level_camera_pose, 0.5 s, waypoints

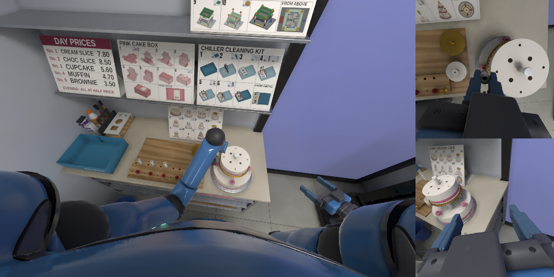R 483 649 197, -36 41 84, 92 -1 40, 94. L 58 649 389, 12 94 32, 92 1 -39, 18. Base. Camera 940, 0 82 58, 100 0 0
R621662299464541584592499540094 L514662347512594532592501461018 B500500500

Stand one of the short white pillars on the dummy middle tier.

L543650348516594530587500451000
